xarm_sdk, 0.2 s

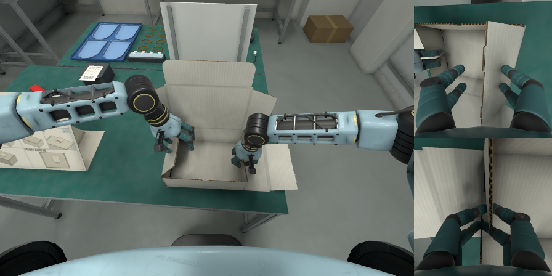R 420 -137 46, 7 0 -100, 0 100 0, 0, tips 18 2 126, 19 15 131, -19 4 127, -19 -10 130. L 422 87 163, -1 -27 -96, 1 96 -27, 61, tips 19 38 131, 19 -39 131, -19 -39 131, -19 39 131. Base. Head 0 57. Camera 124 -1 659, 54 0 -84, 0 -100 0
right.set_servo_cartesian([420.3, -137.3, 46.1, 179.9, 3.8, 179.8])
right.set_gripper_position(0)
right.move_thumb(18.5, 1.7, 125.8)
right.move_index(18.6, 15.5, 131.3)
right.move_middle(-18.6, 4.2, 127.2)
right.move_ring(-18.6, -9.8, 129.7)
left.set_servo_cartesian([421.8, 87.1, 163.0, -164.2, -0.5, 179.0])
left.set_gripper_position(462)
left.move_thumb(18.6, 38.0, 131.2)
left.move_index(18.6, -38.9, 131.2)
left.move_middle(-18.6, -39.0, 130.9)
left.move_ring(-18.6, 38.8, 130.9)
base.move(0.0, 0.0, 0.0)
head.move(0.0, 56.9)

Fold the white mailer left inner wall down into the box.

right.set_servo_cartesian([420.2, -137.1, 44.7, 180.1, 3.8, 179.8])
right.move_thumb(18.5, 11.3, 119.6)
right.move_index(18.6, 3.8, 127.2)
right.move_middle(-18.6, -6.8, 121.1)
right.move_ring(-18.6, 1.8, 124.5)
left.set_servo_cartesian([423.7, 138.7, 164.6, -161.7, -0.5, 179.0])
left.set_gripper_position(453)
left.move_thumb(18.6, 36.6, 131.1)
left.move_index(18.6, -38.8, 131.3)
left.move_ring(-18.6, 38.5, 130.9)
base.move(0.0, -0.2, 0.0)
